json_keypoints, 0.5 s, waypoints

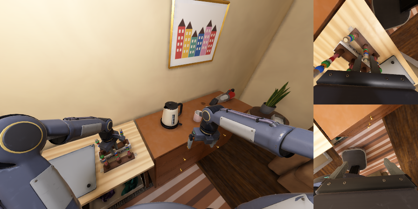R 364 -254 1063, 0 -1 -100, 0 -100 1, 110. L 424 238 961, 0 0 -100, -93 37 0, 24. Base. Camera 59 -5 1568, 80 -4 -60, -5 -100 0
{"right": {"points": [363.9, -252.9, 1182.7, 364.5, -188.5, 1062.4, 364.1, -318.5, 1063.0]}, "left": {"points": [423.6, 238.4, 1081.0, 403.4, 246.2, 961.0, 444.1, 229.8, 961.1]}, "base": [0.0, 0.0, 0.000]}

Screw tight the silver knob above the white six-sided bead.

{"right": {"points": [363.9, -252.8, 1182.8, 364.5, -188.4, 1062.5, 364.2, -318.4, 1063.2]}, "left": {"points": [424.1, 237.5, 1081.5, 406.1, 224.0, 961.6, 441.1, 251.2, 961.4]}, "base": [0.1, -0.1, 0.000]}
